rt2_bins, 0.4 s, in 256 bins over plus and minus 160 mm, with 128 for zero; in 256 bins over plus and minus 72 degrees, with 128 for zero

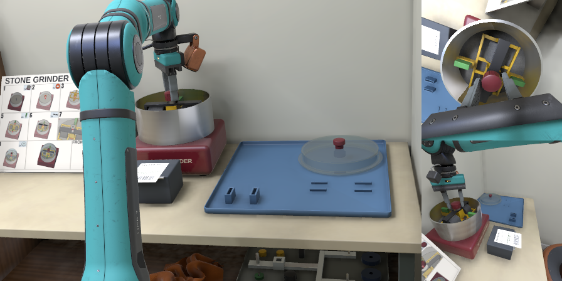R 813 -205 964, 0 1 -100, 98 18 0, 45. Camera -727 -94 1369, 93 -13 -34, -17 -98 -11

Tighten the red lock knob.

0 128 128 128 128 128 213 151
